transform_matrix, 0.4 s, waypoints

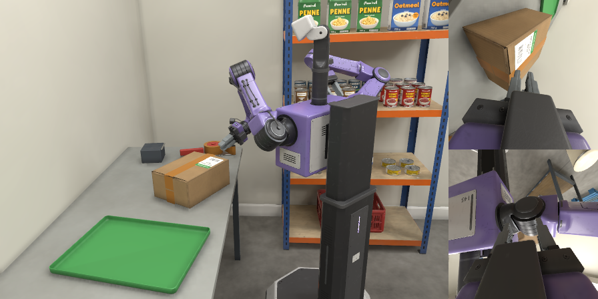R 151 -237 375, -68 7 -73, -11 -99 1, 51. L 430 204 174, 12 88 -45, -4 46 89, 14. Base. Camera -919 1193 777, 75 -56 -35, -61 -79 -4
right matrix: 0.726 -0.108 -0.680 0.151 -0.083 -0.994 0.069 -0.237 -0.683 0.006 -0.730 0.375; gripper: 0.051
left matrix: -0.992 -0.045 0.116 0.430 0.083 0.460 0.884 0.204 -0.093 0.887 -0.452 0.174; gripper: 0.014
base: 0.000 0.000 0.000

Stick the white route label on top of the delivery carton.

right matrix: 0.727 -0.099 -0.679 0.151 -0.077 -0.995 0.063 -0.236 -0.682 0.007 -0.731 0.375
left matrix: -0.995 0.027 0.101 0.427 0.095 0.628 0.772 0.216 -0.042 0.778 -0.627 0.193
